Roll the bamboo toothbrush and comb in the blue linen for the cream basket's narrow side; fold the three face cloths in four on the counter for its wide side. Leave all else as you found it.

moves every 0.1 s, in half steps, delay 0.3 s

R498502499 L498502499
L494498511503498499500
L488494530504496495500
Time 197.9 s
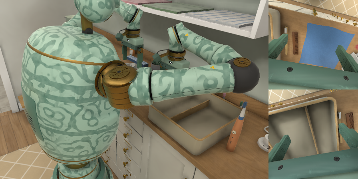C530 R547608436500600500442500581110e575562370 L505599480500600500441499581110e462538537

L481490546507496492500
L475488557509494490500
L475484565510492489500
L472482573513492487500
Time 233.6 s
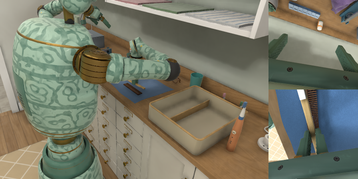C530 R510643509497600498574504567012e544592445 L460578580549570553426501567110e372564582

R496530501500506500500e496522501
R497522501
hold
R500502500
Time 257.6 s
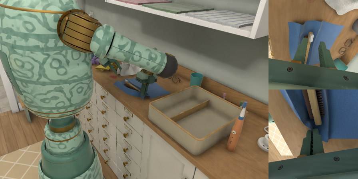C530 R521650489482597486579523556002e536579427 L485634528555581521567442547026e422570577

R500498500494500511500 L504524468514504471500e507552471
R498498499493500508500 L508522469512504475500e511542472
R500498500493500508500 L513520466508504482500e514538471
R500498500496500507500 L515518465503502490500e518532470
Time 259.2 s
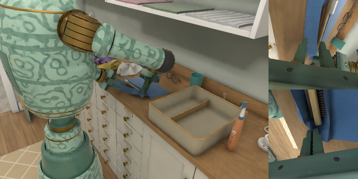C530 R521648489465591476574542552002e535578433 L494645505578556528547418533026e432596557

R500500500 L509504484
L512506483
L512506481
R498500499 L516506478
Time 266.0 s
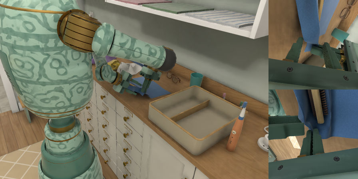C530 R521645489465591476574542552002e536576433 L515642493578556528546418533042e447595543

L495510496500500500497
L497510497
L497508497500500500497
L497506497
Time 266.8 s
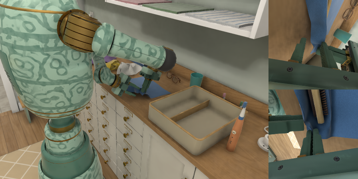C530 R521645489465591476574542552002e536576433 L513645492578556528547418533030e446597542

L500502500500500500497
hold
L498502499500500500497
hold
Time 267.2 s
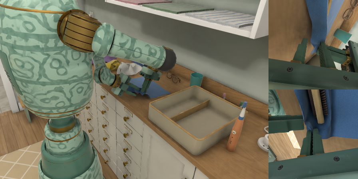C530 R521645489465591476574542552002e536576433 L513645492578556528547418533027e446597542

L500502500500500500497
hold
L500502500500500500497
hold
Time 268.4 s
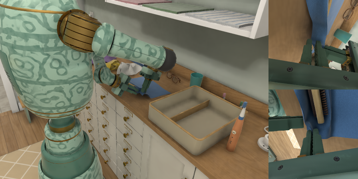C530 R521645489465591476574542552002e536576433 L513645492578556527547418533000e446597542

R498508499 L466490514500500500512
R498510499 L462488521499498502500
R498512499 L465488529498498506508e480490536
R500514500 L464488539494498513500e478478548
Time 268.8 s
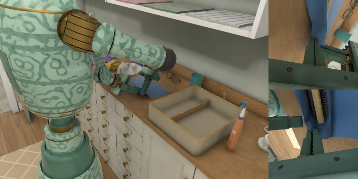C530 R521645489465591476574542552002e535576433 L512645492578556527547418533006e445597543

R500514500 L463488551491496520510e473472557
R500514500 L459488560490494524500e467464563
R498516499 L458488566488494525510e462456565
R498514499 L460492565486494529500e463452562
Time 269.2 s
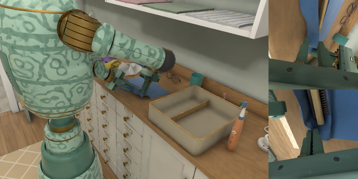C530 R521647489465591476574542552002e535577433 L503641499575561527551422536020e440595551

R498512499 L464498560486494531504e468450555
R500510500 L469502549485496533500
R501510498 L476506543486496536504
R501506498504500495500 L479508539486496536500
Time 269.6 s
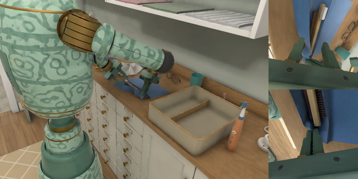C530 R521650489466591476574542553002e534579434 L494638514558578523564439546044e430585567

R500504500507500490500 L481508534485498533503
R500502500509500486500 L484510529486498531500
R498502499511500485500 L488510525489498528503
R500502500512500483500 L491510520489498526500
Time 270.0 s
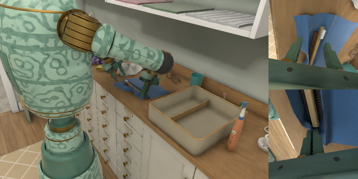C530 R521651489468592478575539553002e534579432 L488639523536592515576462553051e427576573

R500502500512500481500 L495512515491498522500
R500502500512500481500 L498514512491498520500
R498502499512500483500 L499512510492498518504
R501502498511500487500 L499512508493498517500
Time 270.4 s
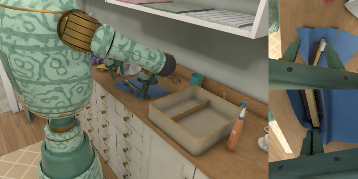C530 R521651489480597486579525556002e536580426 L486641528516598507581483556054e427573574

R500502500510500489500 L501514504493498515500
hold
hold
hold
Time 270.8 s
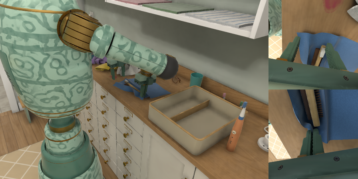C530 R521651489491599494581511557002e537580422 L485644530503600501581497558058e430573573

L497508495500500500497
L497514491500500500495
L497518489
L498522487
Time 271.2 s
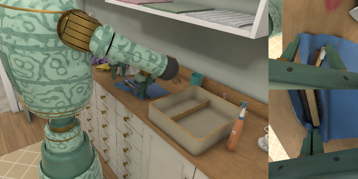C530 R521651489493600495581509558002e537580422 L486644530501600500581500558056e430573573

L497526491
L497526495
L500522500
L500518500
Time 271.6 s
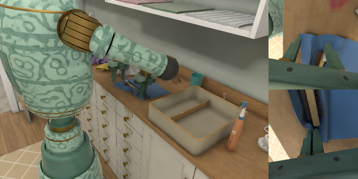C530 R521651489493600495581509558002e537580422 L485648527500600500581500558053e431576571

hold
L500504500
hold
hold
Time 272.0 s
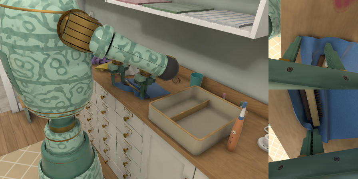C530 R521651489492600495581509558002e537580422 L485652527500600500581500558053e431578570

hold
L498504499
L498506499
L500508500
L500508500500500500497
hold
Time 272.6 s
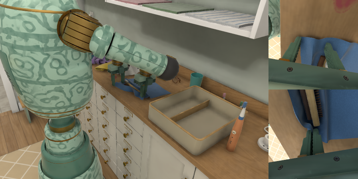C530 R521651489492600495581509558002e537580422 L485653527501600500581500558053e431578570

hold
R500502500
hold
hold
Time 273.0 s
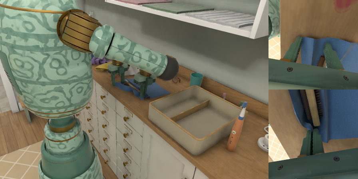C530 R521651489493600495581509558002e537580422 L485653527500600500581500558050e431578570

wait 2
L500508500500500500494
L502508501
L502508501500500500494
hold
L502506501500500500494
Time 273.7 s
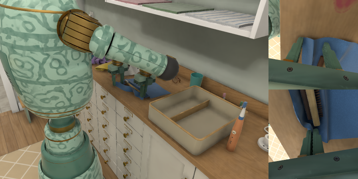C530 R521651489493600495581509558002e537580422 L485653527500600500581500558044e431578570

hold
L501508503500502500494
L501508503
L501506503500500500495
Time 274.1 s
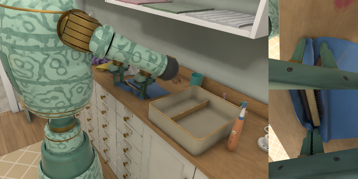C530 R521651489493600495581509558002e537580422 L485653528500600500581500558033e431578570

L503506503
L501508503500500500493
L502508501
L502508501500500500495
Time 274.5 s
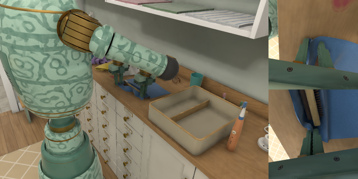C530 R521651489493600495581509558002e537580422 L486653528500600500582500558022e431578570

hold
L501506503500500500496
hold
L502508501500500500497
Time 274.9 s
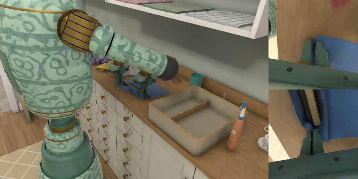C530 R521651489493600495581509558002e537580422 L486653528500600500582500558011e431578570

L502508501
hold
L501506503
hold
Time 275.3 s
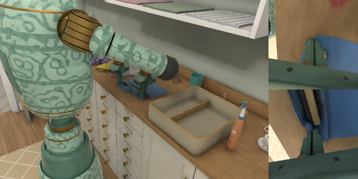C530 R521651489493600495581509558002e537580422 L487653529500600500582500558002e432578570

L500508500
hold
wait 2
R495502496 L496502499
R489502490 L491498495
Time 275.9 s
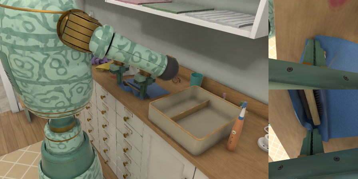C530 R521651489493600495581509558002e537580422 L487653529500600500582500558002e432578570

R482504484 L483498488
R477504480 L478498484
R477504480 L478500484499500502500
R482502486498500499500 L480500489498500506500
R490500493494500504500 L489496496494500511500
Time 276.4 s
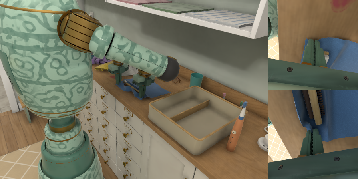C530 R518651487493600496581509558002e537580420 L485652528500600500582500558002e431578570

R497496497493500508500 L497492501492500512500
L500496500493500508500
R500500500499500502500
hold
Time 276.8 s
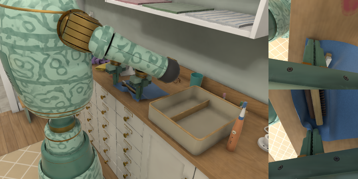C530 R515651484491599494581511557002e537581419 L481651525496600498581504558002e430577571

hold
L500502500
L500500500
R500498500499500504500 L502496501496500505500
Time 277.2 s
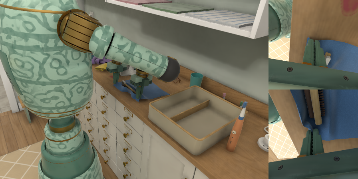C530 R515651484489599492581514557002e537580419 L481650525493600495581509558002e431577571

R498494499496500507500 L501492503493500508500
R500492500493500510500 L503488503492500512500
R502490501492500512500 L504486506491500514500
R503488503491500514500e502494513 L509484505489500515500
R505488504489500513500 L511484506488500517500
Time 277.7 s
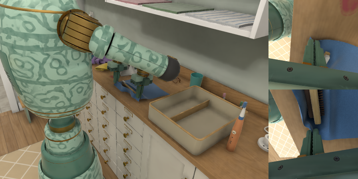C530 R515649483484598489580519557002e537579421 L482648526487599491580515557002e432575571

R509490505489500515500 L514484509488500519500
R510490507489500515500 L515488511488500519500
R510492507489500513500 L513490511489500515500
R510494507492500512500 L514492509489500513500
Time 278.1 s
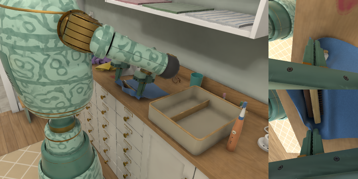C530 R516646484474595482577532555002e537578425 L484645528475595483577531555002e437573569

R510496507493500510500 L512494508492500512500
R506498506495500509500 L511498506493500508500
R503500503 L505500504
R499500502499500502500
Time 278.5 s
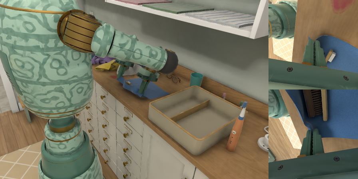C530 R518645486466591476574542553002e537577429 L487643530465591476574542553002e441572567

hold
hold
R504502501497500501500 L503502503499500504500
R510500503497500503500 L506500506496500505500
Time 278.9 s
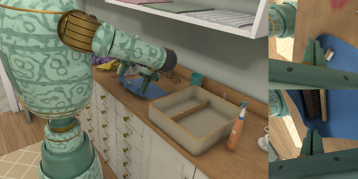C530 R519644487463589474573545552002e536576432 L488642530463589474573545552002e443572565

R513498504496500505500 L510500509496500505500
R513496506496500507500 L513500511496500507500
R514498509495498509500 L515500513495500509500
R516500509493500508500 L517500514495500509500
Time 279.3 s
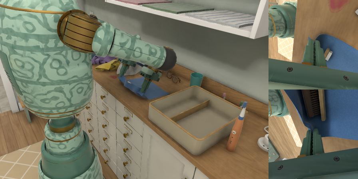C530 R521644487461588473572547551002e536576433 L489642531461588472572548551002e444572564

R518500510494500506500 L517504514496500507500
R518502510496500505500 L517506514496500505500
R516504509496500505500 L515508513496500505500
R514506509497500503500 L513510511497500503500
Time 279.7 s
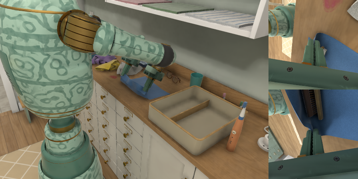C530 R525643489456584468568554549002e533574440 L493642535455584468568555549002e450573559

R510506507497500503500 L512510508497500503500
R508506507 L508508507
hold
L502502501
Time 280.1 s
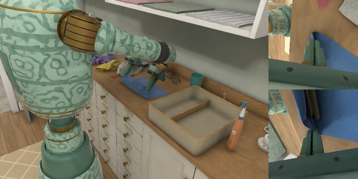C530 R528644491453582467567558547002e530573447 L496643537453581466566559547002e455574553

hold
L500502500
R500502500499500502500
L500502500499500502500
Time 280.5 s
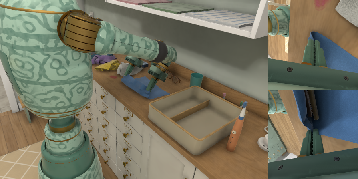C530 R528644492453581466566558547002e529573448 L497643538452581466566559547002e456574551

hold
R502504501 L502504501500500500500
R505506504503500499500 L504508506503500497500
R506510506503500497500 L510510507
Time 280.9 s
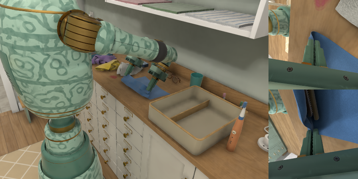C530 R528644492452581466566559547002e529573448 L497643538452581466566559547002e456574551

R510512507504500495500 L512512508504500495500
R512514508505500491500 L514516509504500493500
R511518510506500489500 L513520511506500489500
R510520507508500488500 L515524507508500488500
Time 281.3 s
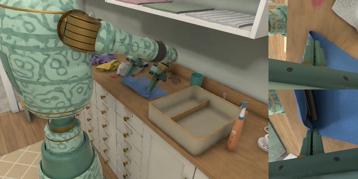C530 R530645493453582467567557548002e529574449 L498645539453582467567557548002e457575550

R508520507508500488500 L511522504508500488500
R505518504508500488500 L508520501508500488500
R501514503507500490500 L502518501507500490500
R499510502506500494500 L500512500506500494500
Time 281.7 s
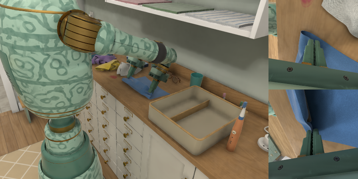C530 R532649494461588472572548551002e529575447 L501649541460587472571549551002e456576550

L501506498503500497500
L500504500501500498500
hold
R498502499
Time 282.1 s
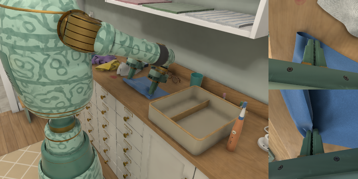C530 R532651495466591476574542553002e530576444 L502651541465590475574543552002e454576552

hold
hold
hold
R500502500
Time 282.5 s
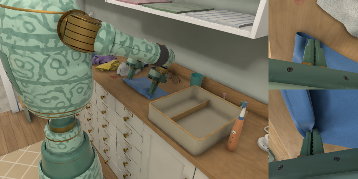C530 R532651495465591476574542553002e530576444 L502651541466591475574542552002e453576553

hold
hold
hold
hold
hold
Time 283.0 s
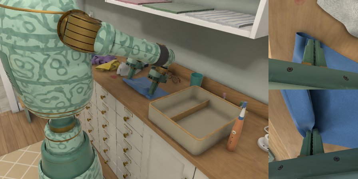C530 R532651495465591476574542553002e530576444 L502651541465591475574542552002e454576553

hold
hold
hold
hold
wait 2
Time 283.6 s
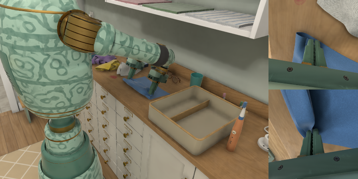C530 R532651495465591476574542553002e530576444 L502651541465591475574542552002e454576553

hold
hold
hold
hold
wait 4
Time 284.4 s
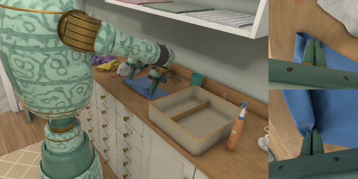C530 R532651495465591476574542553002e530576444 L502651541465591475574542552002e454576553

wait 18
R500498500500500500510 L500500500500500500510
R500496500500500500514 L500496500500500500514
R500498500
hold
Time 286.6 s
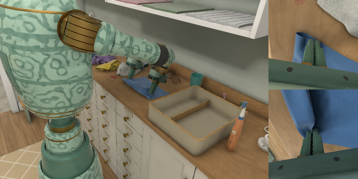C530 R532651495465591476574542553002e531576444 L502651541465591475574543552002e454576553

hold
R500498500 L500500500
R503488503 L506490502
R508478507 L509478505
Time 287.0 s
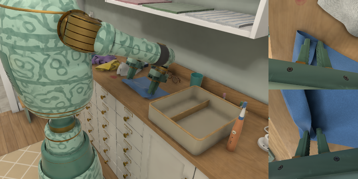C530 R532650495465591476574542553016e531576444 L502651541465591475574543552016e453576553

R510474507 L510474507
R510474507 L510476507
R510474507 L510474507
R508474507501500498500 L509476505502500501503
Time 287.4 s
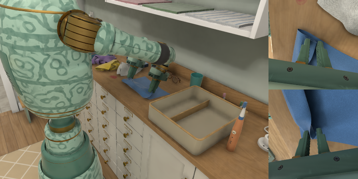C530 R533648495465591476574542553016e531574444 L503648542465591475574542552016e454574553

R502486501504500493500 L502486501506500496500
R494496492508500488505 L491496495508500488500e472480541
R487498487511500485500 L482500490511500485500e461478550
R483498486512500481504 L479500487512500481506e457480549
